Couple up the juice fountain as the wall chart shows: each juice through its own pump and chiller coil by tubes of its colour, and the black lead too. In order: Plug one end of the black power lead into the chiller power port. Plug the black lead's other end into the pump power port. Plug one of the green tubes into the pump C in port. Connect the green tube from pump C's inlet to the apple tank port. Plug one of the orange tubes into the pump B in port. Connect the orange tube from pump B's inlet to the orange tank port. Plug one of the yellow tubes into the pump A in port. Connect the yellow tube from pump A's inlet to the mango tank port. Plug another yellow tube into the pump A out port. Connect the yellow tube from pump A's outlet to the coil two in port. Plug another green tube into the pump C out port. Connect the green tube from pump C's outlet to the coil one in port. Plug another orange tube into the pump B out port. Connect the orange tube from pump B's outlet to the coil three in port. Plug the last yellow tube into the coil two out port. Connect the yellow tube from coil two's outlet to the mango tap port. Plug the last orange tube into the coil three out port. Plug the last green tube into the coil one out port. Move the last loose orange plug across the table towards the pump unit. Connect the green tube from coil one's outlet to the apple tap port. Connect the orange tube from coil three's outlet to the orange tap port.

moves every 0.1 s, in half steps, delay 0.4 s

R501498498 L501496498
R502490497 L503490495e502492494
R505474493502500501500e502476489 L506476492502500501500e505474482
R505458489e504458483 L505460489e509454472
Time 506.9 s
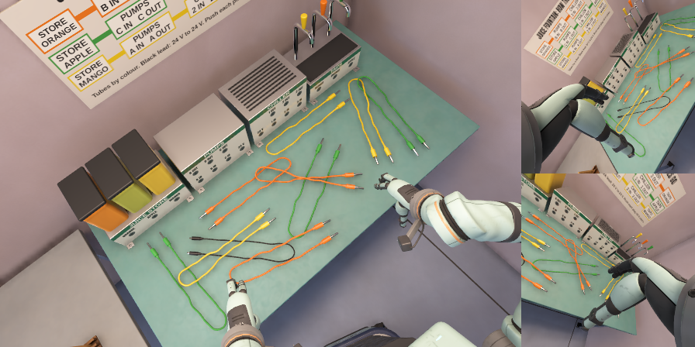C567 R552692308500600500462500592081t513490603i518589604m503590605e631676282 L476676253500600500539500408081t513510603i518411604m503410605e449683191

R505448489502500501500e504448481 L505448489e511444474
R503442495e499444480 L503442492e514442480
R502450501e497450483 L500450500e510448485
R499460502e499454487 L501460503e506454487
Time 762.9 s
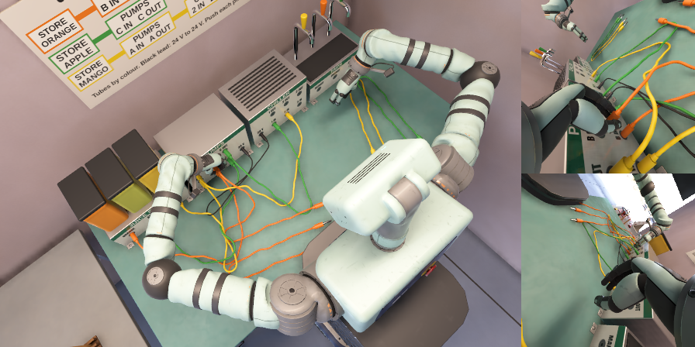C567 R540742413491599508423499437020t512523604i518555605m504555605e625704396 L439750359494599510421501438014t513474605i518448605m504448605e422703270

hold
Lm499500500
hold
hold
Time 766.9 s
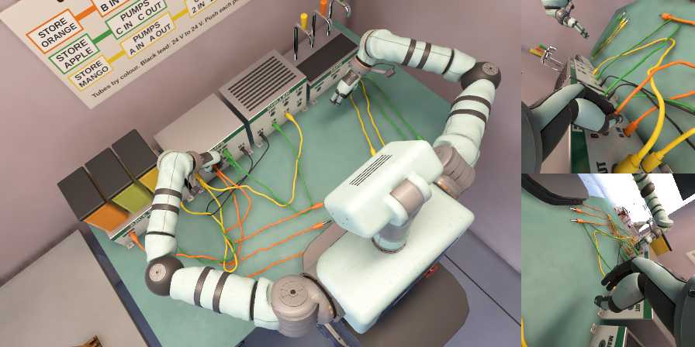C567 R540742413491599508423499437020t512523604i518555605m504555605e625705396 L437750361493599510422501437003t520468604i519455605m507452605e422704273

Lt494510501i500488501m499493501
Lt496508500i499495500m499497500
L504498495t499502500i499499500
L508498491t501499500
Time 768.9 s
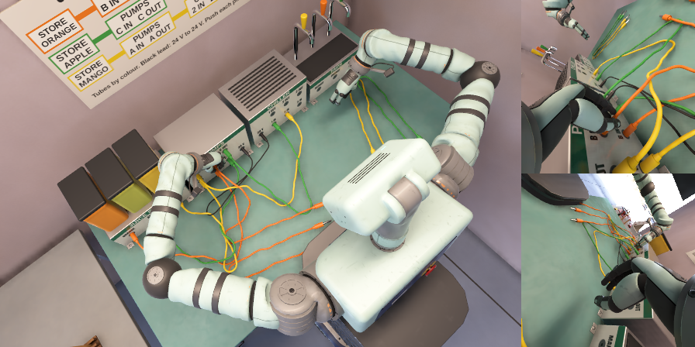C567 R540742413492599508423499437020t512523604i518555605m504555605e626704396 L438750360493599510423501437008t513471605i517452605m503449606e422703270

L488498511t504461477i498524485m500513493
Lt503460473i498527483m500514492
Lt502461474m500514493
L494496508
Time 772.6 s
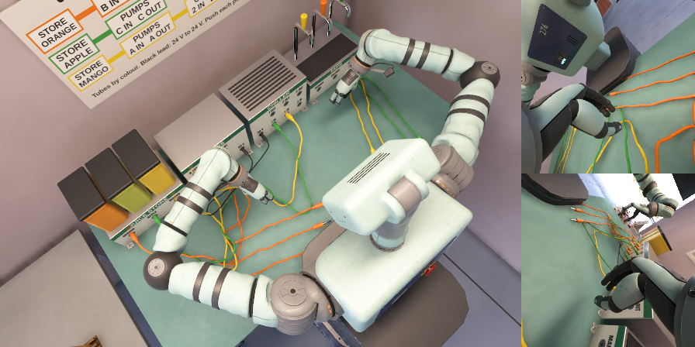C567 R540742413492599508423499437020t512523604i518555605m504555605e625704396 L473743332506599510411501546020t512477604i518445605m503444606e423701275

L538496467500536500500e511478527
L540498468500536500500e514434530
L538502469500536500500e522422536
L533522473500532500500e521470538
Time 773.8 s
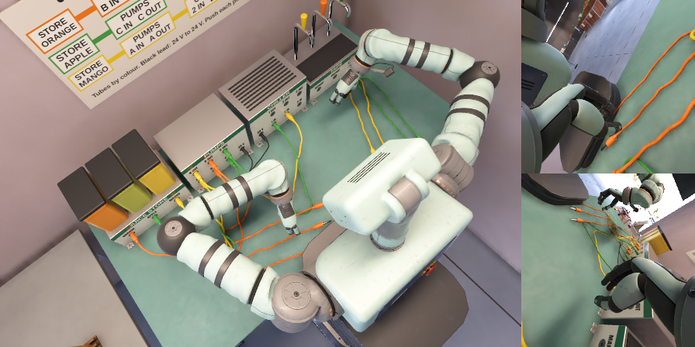C567 R540742413492599508423499437020t512523604i518555605m504555605e625704396 L496758314510599502464502593020t512477604i518445605m503444606e430698293

B500499500
B500491500
L501498498 B501476500
B501462500
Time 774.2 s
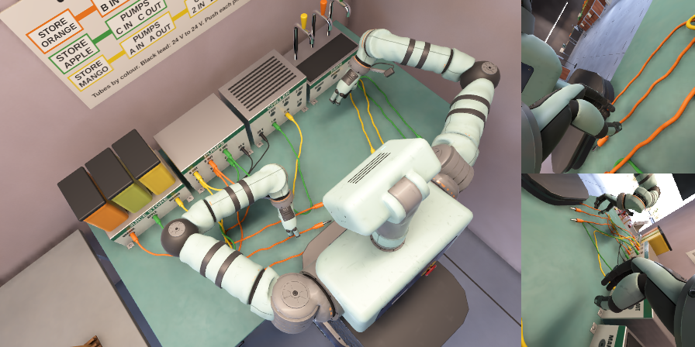C567 R540742413491599508423499437020t512523604i518555605m504555605e625704396 L495763314510599502464501593020t512477604i518445605m503444606e430702294

B501453500
B501451500
B501456500
B501466500
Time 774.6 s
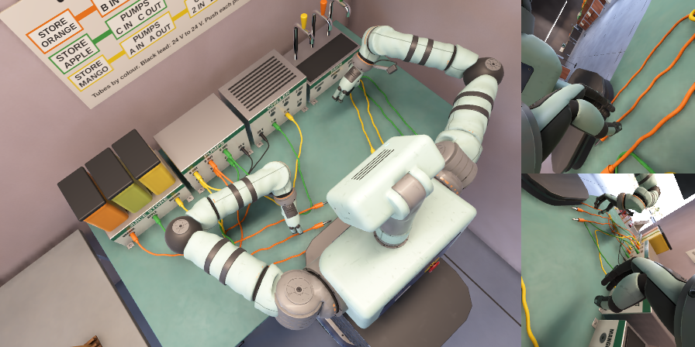C567 R542741415492599509423499437020t512523604i518555605m504555605e629704400 L498763317511599503464501593020t512477604i518445605m503444606e434702297

B500482500
hold
hold
hold
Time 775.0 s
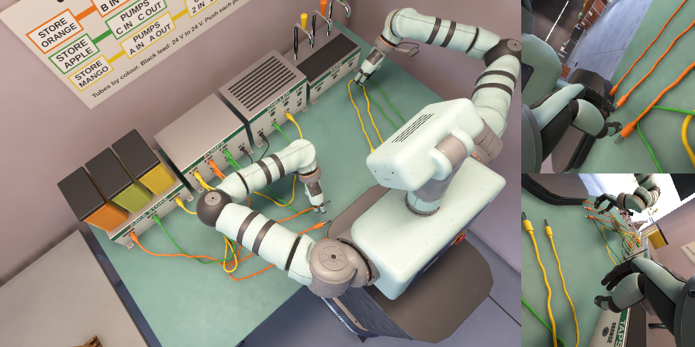C567 R561742432491599508423498437020t512523604i518555605m504555605e645704413 L517763333510600502464501593020t512477604i518445605m503444606e450702310

hold
L503500503
L501510498500500503500
L498524496498500506500
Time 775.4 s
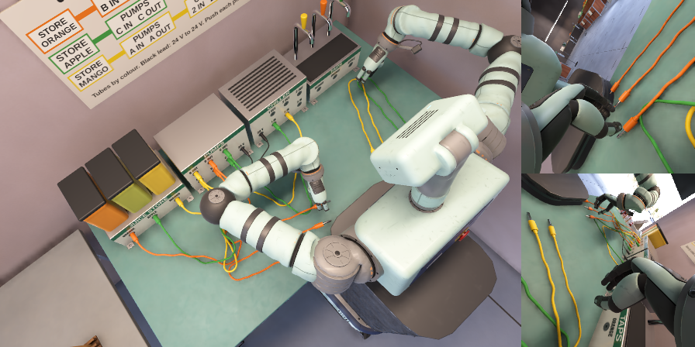C567 R562741432492599508423499437020t512523604i518555605m504555605e648704416 L518763334510599503464501593020t512477604i518445605m503444606e453702313

L497538497498500506500
R500496497 L501548498498500506500
L501540498
L501526498
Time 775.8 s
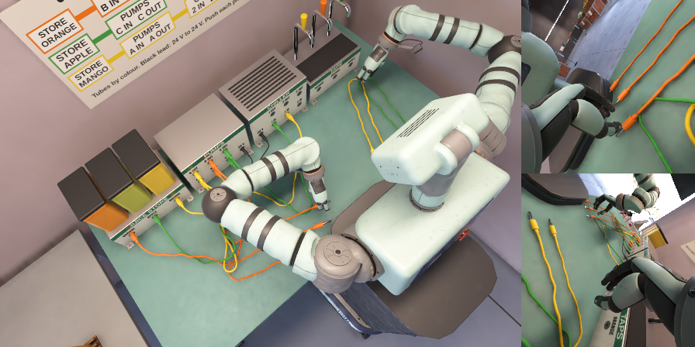C567 R563742433491599508423498437020t512523604i518555605m504555605e648704416 L518764334509600502464501593020t512477604i518445605m503444606e453703313

L500510497
hold
L500498497
hold
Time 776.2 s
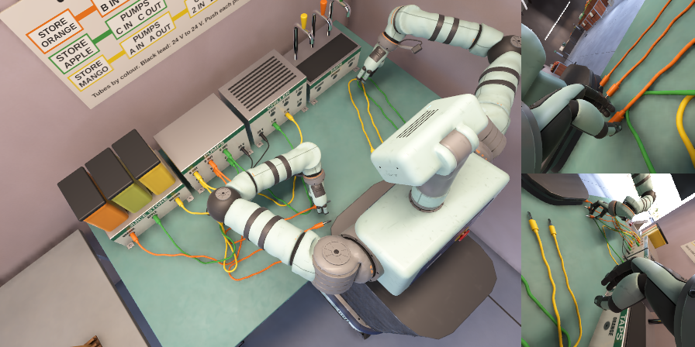C567 R563742433491599508423499437020t512523604i518555605m504555605e648704416 L518774334505600500464502593020t512477604i518445605m503444606e455709316

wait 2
L497498497t500496500i500505500m500506500
L495498496
Lt500496500i500505500m500506499
Li500506500m500506499
Li500502499m500502499
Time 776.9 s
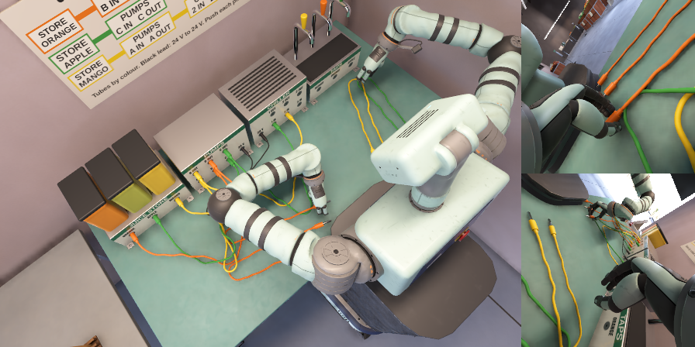C567 R563742433491599508423499437020t512523604i518555605m504555605e648704416 L518775334505600500464502593020t512477604i518445605m503444606e455710315

L500496497t501489497i499506498m500503499
L503484500t502482494i499509496m500505498
L504470501t502480492i499511495m500506497
L503446500t502480493i499512495m500508497
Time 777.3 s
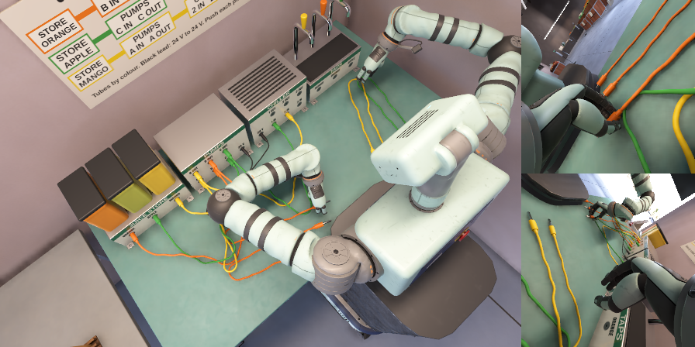C567 R563742432491599508423499437020t512523604i518555605m504555605e648704416 L517775334505600500464502593012t512475605i518450606m503450606e455710315

L502428504500496500500t502481493
L501440521500484500500i500513495
L501464540501472498500m501507497
L502482548501466498500
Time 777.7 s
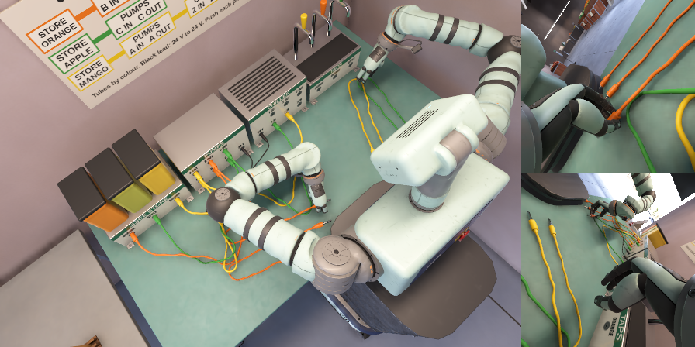C567 R563742432491599508423499437020t512523604i518555605m504555605e648704416 L518772334505600500464501593010t513473604i518450605m503450606e455708315

L500492550501466498500
L500496550501466498500
L500498550501464498500
L500498550501464498500
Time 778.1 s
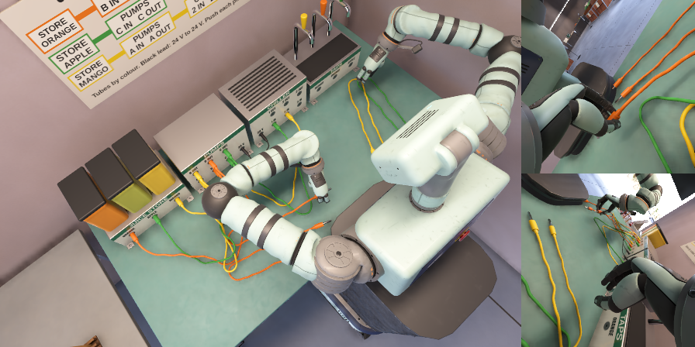C567 R563742432491599508423499437020t512523604i518555605m504555605e648704416 L518760339505600502453501588009t513473604i518451605m503451606e454699315

L500496550504464498500
L500496550504464498500
L500496550503466500500
L500496550503466500500e507498511
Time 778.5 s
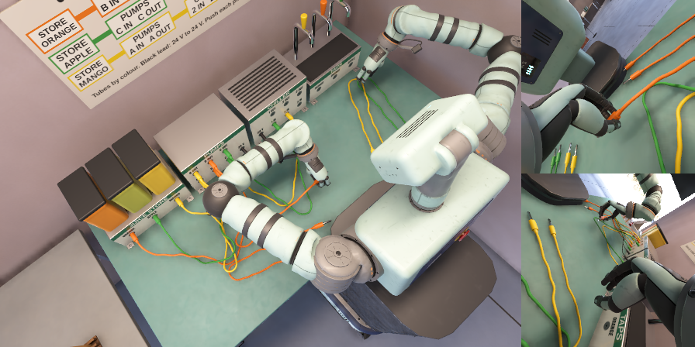C567 R563742433491599508423499437020t512523604i518555605m504555605e648704416 L518759351506600503431502573009t513473604i519451605m503451606e455700316

L500496550504464498500e505496507
L502496551504464498500
L500496550504464501500
L502496548504464501500
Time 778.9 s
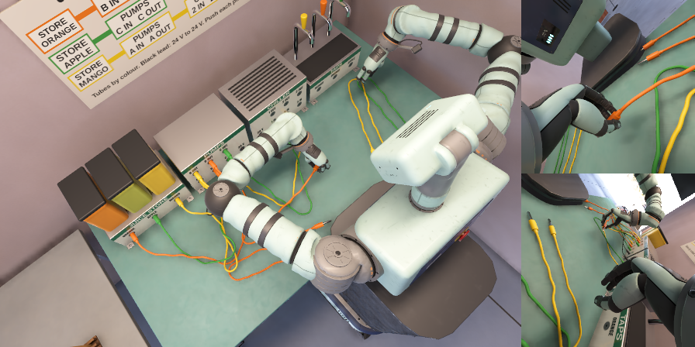C567 R563742432492599508423499437020t512523604i518555605m504555605e648704416 L518759363505600506414502551010t513473604i519451605m503451606e456702318

L503496549503464500500
L502496551503464500500
L500496550504464501500
L500496550504464501500
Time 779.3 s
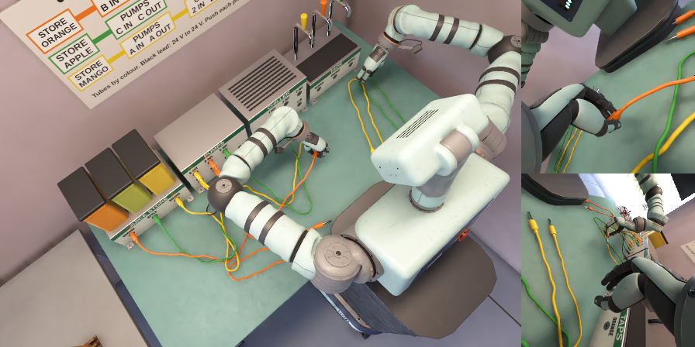C567 R563742432491599508423499437020t512523604i518555605m504555605e648704416 L518759375504600508403501526010t513473604i519451605m503451606e457701320

L503496549503466500500
L503496549503466500500
L500496550504464501500t501481493i498511496e516482518
L500496550504464501500e519478521
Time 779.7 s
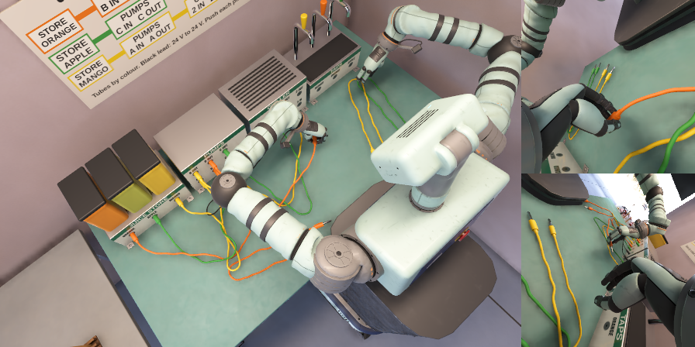C567 R563742433492599508423499437020t512523604i518555605m504555605e648704416 L518759387501599510400501498010t513473604i519451605m503451606e459701323

L500496550504464501500
L502496551503464503500
L502500548503466503500
L500516544503470503500
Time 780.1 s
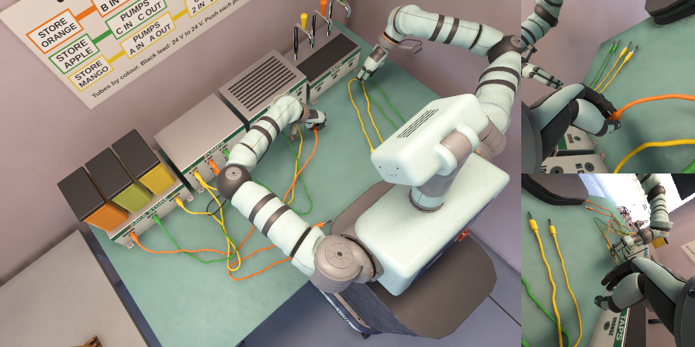C567 R563742433492599508423499437020t512523604i518555605m504555605e648704416 L519758399498599511404501471010t512473604i518451605m503451606e463699327

L498532537503476503500
L496534523503486500500
L496528507
L498514499502498501500
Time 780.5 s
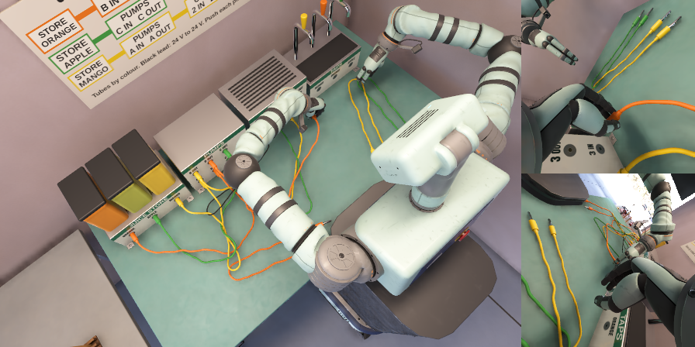C567 R563742433492599508423499437020t512523604i518555605m504555605e648704416 L519759411494599512415501447010t511473604i517451605m503450606e469695333

L500502497
hold
hold
L496498499498496499500t504481493m501508496
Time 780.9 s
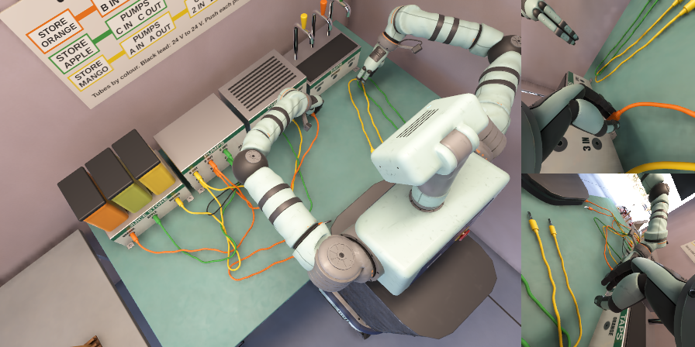C567 R563742433491599508423499437020t512523604i518555605m504555605e648704416 L518765416492599512422501437010t511473604i517451605m503450606e473699336

L489498501497492497500
L486496507
L485496511498496499500
L485498511500498500500
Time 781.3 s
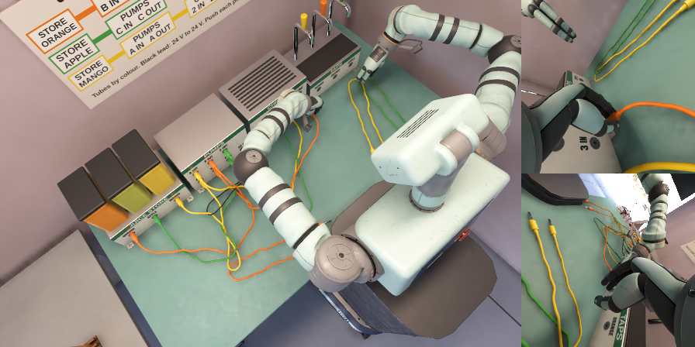C567 R563742433491599508423498437020t512523604i518555605m504555605e648704416 L518766417492599512423501437010t511473604i517451605m503450606e473699336

L488498511
L493496505
hold
hold
